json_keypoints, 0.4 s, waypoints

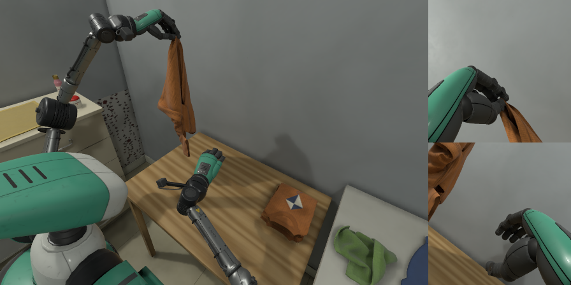R 537 -99 282, 67 22 -71, 68 20 71, 48, tips 15 15 125, 21 78 125, 4 78 125, -12 79 122, -27 81 109. L 644 149 655, 75 -19 -64, -62 15 -77, 0, tips 16 -51 120, 24 -58 126, 5 -54 125, -12 -49 122, -28 -52 109. Base. Camera 115 -421 812, 63 46 -63, 61 -80 3
{"right": {"points": [455.7, -125.2, 367.0, 513.7, -106.1, 258.2, 559.6, -92.6, 306.3], "thumb": [14.6, 15.3, 124.5], "index": [21.2, 78.0, 125.2], "middle": [4.1, 78.3, 125.3], "ring": [-12.4, 79.1, 121.6], "little": [-27.5, 80.8, 109.4]}, "left": {"points": [554.3, 172.5, 731.0, 637.8, 150.7, 647.0, 650.1, 147.7, 662.4], "thumb": [15.8, -50.6, 120.3], "index": [24.4, -57.9, 126.4], "middle": [4.5, -53.8, 124.7], "ring": [-12.2, -49.3, 121.5], "little": [-27.6, -51.9, 109.2]}, "base": [0.0, 0.0, 0.000]}

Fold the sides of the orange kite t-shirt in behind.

{"right": {"points": [455.6, -128.2, 366.7, 513.4, -108.7, 257.9, 559.7, -95.2, 306.3], "thumb": [14.7, 15.0, 124.5], "index": [21.2, 78.6, 125.2], "middle": [4.2, 78.7, 125.2], "ring": [-12.4, 79.3, 121.7], "little": [-27.5, 80.4, 109.4]}, "left": {"points": [554.1, 168.8, 731.5, 637.6, 147.1, 647.5, 649.9, 144.1, 663.0], "thumb": [19.8, -72.4, 107.1], "index": [19.2, -35.0, 116.0], "middle": [4.9, -46.1, 120.7], "little": [-27.5, -52.7, 109.2]}, "base": [-0.6, 26.1, 0.002]}
